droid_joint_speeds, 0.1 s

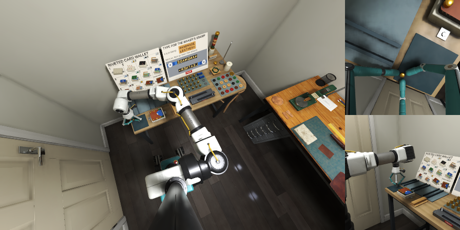R joints 96 -4 -106 67 -82 76 69, 517 191 -16, 0 0 -100, -100 -1 0, 18, tips 0 -15 167, 13 8 167, -14 8 167. Torso joints 289. Camera 107 -19 968, 34 -11 -93, -30 -95 0

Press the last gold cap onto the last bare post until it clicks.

[0.00, 0.00, 0.00, 0.00, 0.00, 0.00, 0.00, 0.94, 0.000, 0.000, 0.000, 0.000, 0.000, 0.000, 0.000, 0.000, -0.010, 0.000]
